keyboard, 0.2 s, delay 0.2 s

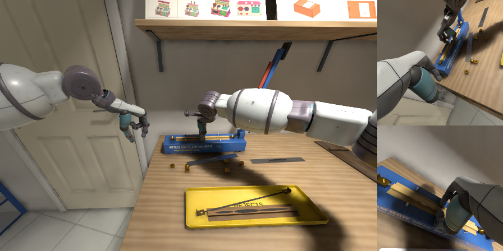R 75 370 609, 3 100 -2, 2 2 100, 6, tips 24 39 133, 26 77 135, 9 54 92. L -212 268 453, 0 100 0, -63 0 -78, 14, tips 21 -34 153, 23 -83 154, 8 -54 93. Base. Head 14 26. Camera 447, 0 44 90, 100 0 0

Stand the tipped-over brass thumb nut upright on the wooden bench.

R> d7 r24 s9 i1 L> d12 f6 w2 k1 e4 z3
